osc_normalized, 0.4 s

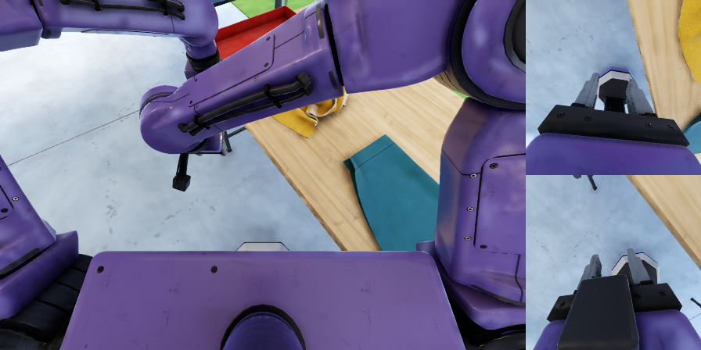R 382 129 131, 37 0 -93, -1 -100 0, 49. L 528 128 131, 0 0 -100, -1 -100 0, 50. Base. Head 0 64. Camera 112 1 543, 44 0 -90, 0 -100 0

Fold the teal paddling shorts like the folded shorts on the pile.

[0.002, -0.003, -0.002, 0.000, 0.000, 0.000, -0.05, 0.000, -0.006, 0.002, 0.000, 0.000, 0.000, -0.06, 0.116, -0.010, -0.297, 0.000, 0.000]
